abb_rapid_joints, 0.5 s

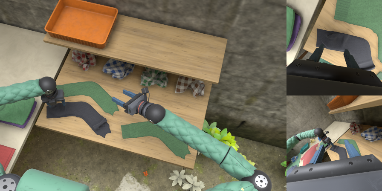R joints 83 57 -83 132 -102 18 -149, 640 -20 332, 32 91 -26, 85 -40 -34, 65. L joints 75 69 -85 124 80 -85 78, 614 348 83, 0 -1 -100, 39 -92 1, 65. Torso joints 647. Base. Camera -19 -317 1705, 45 12 -89, 28 -96 1
T_ROB_R: MoveAbsJ [82.9,57.5,-82.8,131.6,-102.5,18.4,-149.2], vmax, fine, tool0;
T_ROB_R: g_MoveTo 64.6;
T_ROB_L: MoveAbsJ [74.7,69.1,-84.6,124.0,80.4,-85.1,77.9], vmax, fine, tool0;
T_ROB_L: g_MoveTo 65.2;
Set_torso [647.2];
Set_base [0.0,0.0,0.0];

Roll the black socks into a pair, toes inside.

T_ROB_R: MoveAbsJ [81.3,63.0,-79.6,133.8,-104.0,6.0,-165.4], vmax, fine, tool0;
T_ROB_L: MoveAbsJ [74.6,69.0,-84.8,123.9,80.2,-84.9,77.8], vmax, fine, tool0;
Set_torso [649.7];
